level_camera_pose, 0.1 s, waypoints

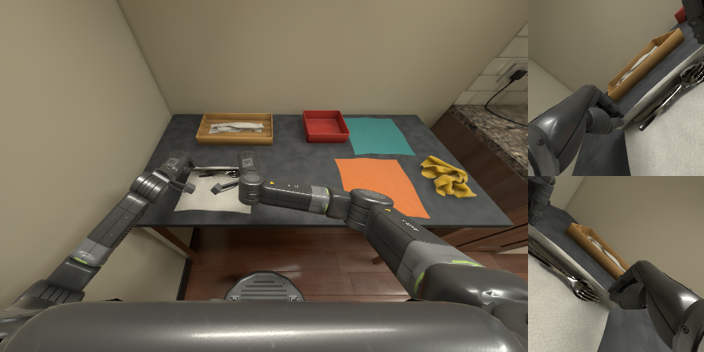R -68 531 448, 0 87 49, -17 -48 86, 0, tips 14 43 125, 22 51 126, 4 50 125, -12 47 122, -28 49 109. L -287 537 454, 0 87 48, -17 48 -86, 0, tips 15 -40 125, 21 -50 126, 5 -49 125, -13 -47 122, -28 -49 109. Base. Head 0 53. Camera 592, 0 80 60, 100 0 0
R483633362500587549483452586000t500500500i500500500m500500500r500500500l500500500 L428634363500587548483548414000t500500500i500500500m500500500r500500500l500500500 B500500500 E500500

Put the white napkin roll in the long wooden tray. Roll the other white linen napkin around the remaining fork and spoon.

R483634360500586552483449584000t505536480i497478489m501490495l500501500 L428636361500586552483551416000t505461479i497522489m500510494r500499500
